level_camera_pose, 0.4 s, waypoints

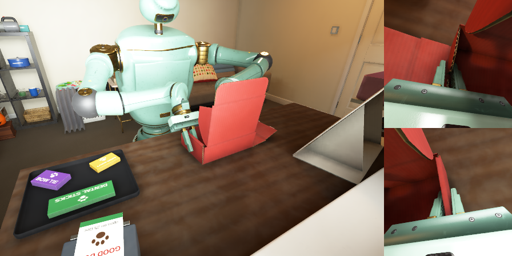R 6 373 590, 30 77 -56, -88 0 -48, 15. L 202 384 692, 31 79 -52, -86 0 -50, 14. Base. Camera 404, 0 45 89, 100 0 0
R501593398530577444412500452015 L550596423531579448414500450014 B500500500

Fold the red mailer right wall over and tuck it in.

R501596398530577444412499452015 L551598423532578447414501450014
